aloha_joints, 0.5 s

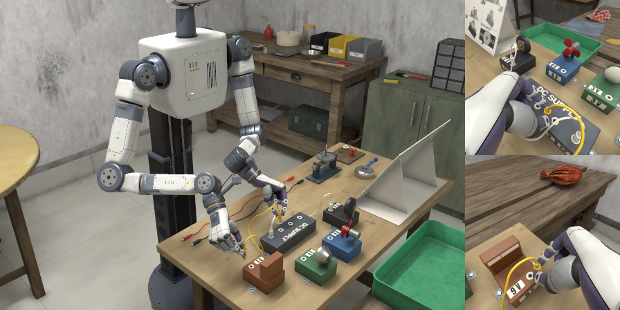R joints 8 30 -26 105 -11 -66 110, 576 -258 99, 53 31 -79, 51 -86 0, 1, tips 13 35 124, 17 57 125, 7 45 62, -10 43 56, -22 41 51. L joints 17 -1 -55 92 -36 -89 125, 524 -33 98, 54 -30 -79, -49 -87 0, 0, tips 13 -37 124, 18 -58 126, 7 -45 63, -10 -43 56, -22 -42 51. Torso joints 832. Base. Camera 1298 -981 937, -64 62 -46, 70 72 -2
[0.298, -0.016, -0.960, 1.611, -0.626, -1.553, 2.181, 0.00, 0.013, -0.037, 0.124, 0.018, -0.058, 0.126, 0.007, -0.045, 0.063, -0.010, -0.043, 0.056, -0.022, -0.042, 0.051, 0.136, 0.525, -0.460, 1.833, -0.185, -1.145, 1.912, 0.01, 0.013, 0.035, 0.124, 0.017, 0.057, 0.125, 0.007, 0.045, 0.062, -0.010, 0.043, 0.056, -0.022, 0.041, 0.051, 0.832, 0.000, 0.000, 0.000]

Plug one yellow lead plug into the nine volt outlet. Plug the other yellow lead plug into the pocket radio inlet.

[0.302, -0.011, -0.967, 1.593, -0.617, -1.537, 2.205, 0.00, 0.016, -0.046, 0.121, 0.017, -0.048, 0.123, 0.007, -0.045, 0.063, -0.011, -0.043, 0.056, -0.021, -0.041, 0.051, 0.139, 0.512, -0.464, 1.812, -0.201, -1.138, 1.922, 0.00, 0.015, 0.045, 0.121, 0.017, 0.047, 0.122, 0.007, 0.045, 0.062, -0.010, 0.043, 0.055, -0.021, 0.041, 0.052, 0.832, 0.000, 0.000, 0.000]
